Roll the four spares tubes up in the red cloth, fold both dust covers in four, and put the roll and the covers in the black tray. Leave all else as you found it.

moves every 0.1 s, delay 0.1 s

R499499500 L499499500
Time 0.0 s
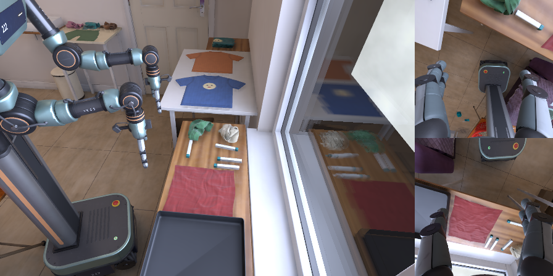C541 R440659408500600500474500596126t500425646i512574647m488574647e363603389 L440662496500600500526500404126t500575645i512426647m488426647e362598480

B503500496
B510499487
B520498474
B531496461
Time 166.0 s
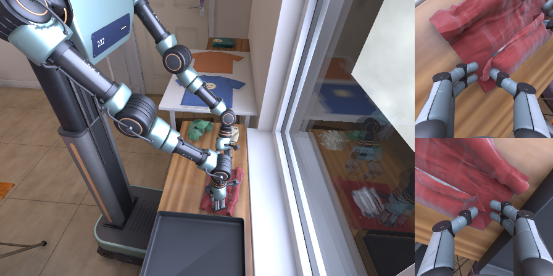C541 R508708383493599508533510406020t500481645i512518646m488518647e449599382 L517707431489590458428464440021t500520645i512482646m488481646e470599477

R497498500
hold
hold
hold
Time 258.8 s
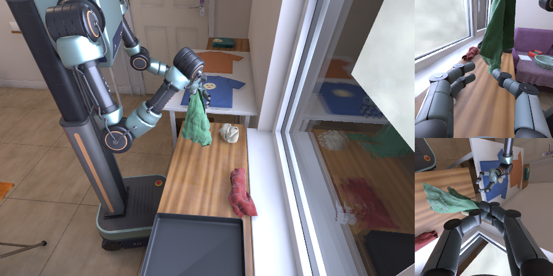C541 R490616455506569572517428568000t500499643i512500646m488504647e429626393 L494672505517517403401500483030t500524646i512477647m488477647e414627546

hold
R499499500500500499500
hold
hold
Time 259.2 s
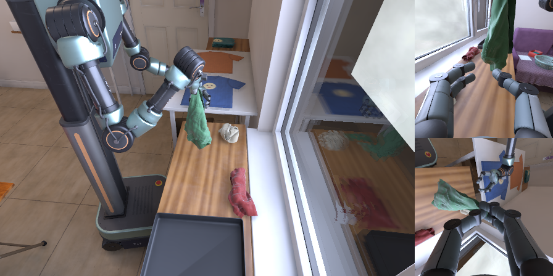C541 R490616455507570571515428568000t500499643i512500646m488504647e429626394 L494672505517517403401500483030t500524646i512477647m488477647e414627546

hold
hold
hold
hold
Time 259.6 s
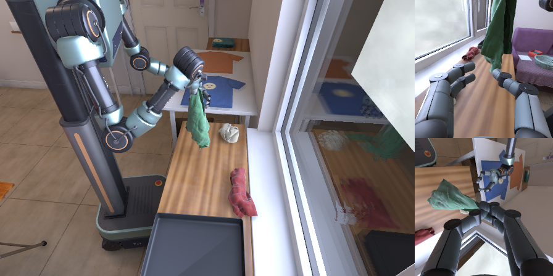C541 R490616455507570571515428568000t500499643i512500646m488504647e429626394 L494672505517517403401500483030t500524646i512477647m488477647e414627546

hold
hold
hold
hold
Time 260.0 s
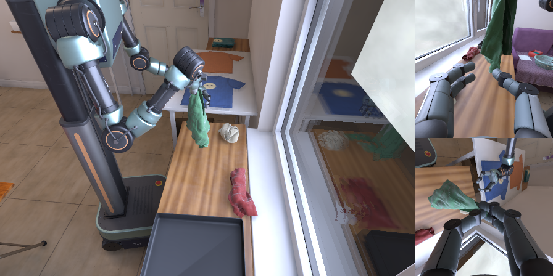C541 R490616455507570571515428568000t500499643i512500646m488504647e429626394 L494672505517517403401500483030t500524646i512477647m488477647e414627546

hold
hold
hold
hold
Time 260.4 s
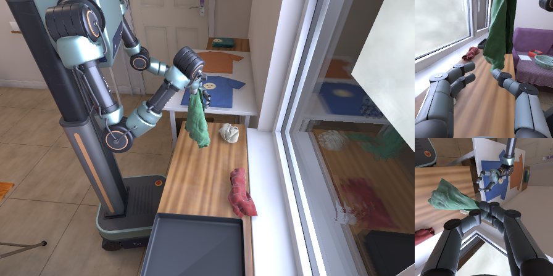C541 R490616455507570571515428568000t500499643i512500646m488504647e429626394 L494672505517517403401500483030t500524646i512477647m488477647e414627546

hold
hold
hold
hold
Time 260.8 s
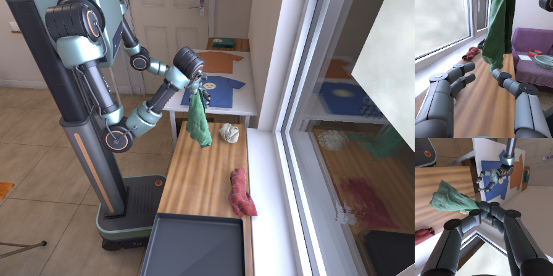C541 R490616455507570571515428568000t500499643i512500646m488504647e429626394 L494672505517517403401500483030t500524646i512477647m488477647e414627546

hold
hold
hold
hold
